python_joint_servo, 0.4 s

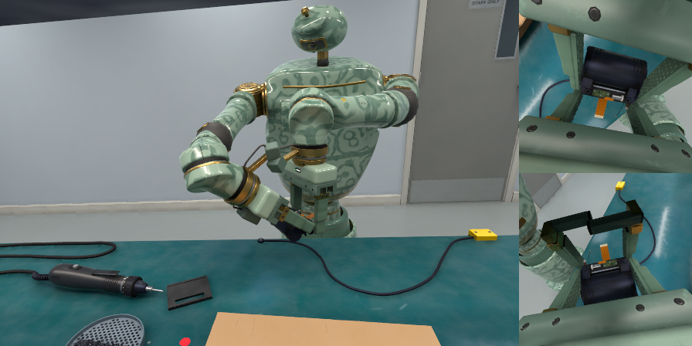R joints 89 17 -54 39 155 -132 -47, 618 -114 123, -38 68 -63, 87 50 1, 72. L joints 102 -14 -81 41 118 -112 32, 604 -90 112, 2 -4 -100, -86 -51 0, 68. Torso joints 195. Camera 1141 -128 392, -94 -9 -31, -8 100 -6
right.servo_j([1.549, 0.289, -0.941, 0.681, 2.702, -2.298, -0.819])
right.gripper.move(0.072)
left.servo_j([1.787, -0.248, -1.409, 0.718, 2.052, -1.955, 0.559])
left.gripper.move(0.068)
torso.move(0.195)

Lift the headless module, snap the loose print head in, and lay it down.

right.servo_j([1.534, 0.287, -0.944, 0.696, 2.674, -2.279, -0.829])
right.gripper.move(0.062)
left.servo_j([1.785, -0.226, -1.402, 0.758, 2.042, -1.935, 0.563])
left.gripper.move(0.058)
